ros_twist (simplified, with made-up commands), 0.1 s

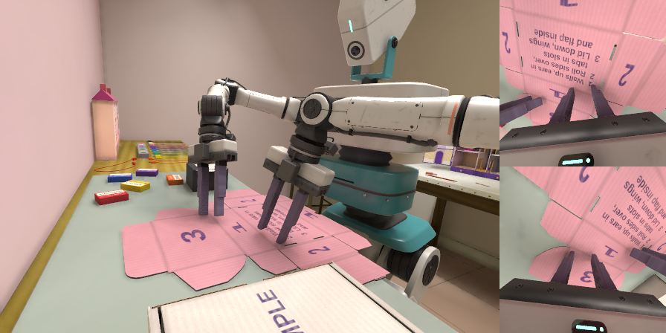R 503 -95 832, 14 30 -94, -32 92 24, 42. L 433 56 831, 17 -22 -96, -24 94 -26, 41. Base. Camera 767 433 1072, -56 -80 -21, -82 56 6

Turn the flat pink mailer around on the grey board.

right_twist: {linear: {x: 0.209, y: 0.073, z: 0.001}, angular: {x: 0.14, y: -0.34, z: 0.20}}
right_gripper: {position: 0.042}
left_twist: {linear: {x: 0.101, y: 0.012, z: 0.000}, angular: {x: 0.05, y: -0.11, z: 0.22}}
left_gripper: {position: 0.042}
cmd_vel: {linear: {x: 0.000, y: 0.000}, angular: {z: 0.00}}
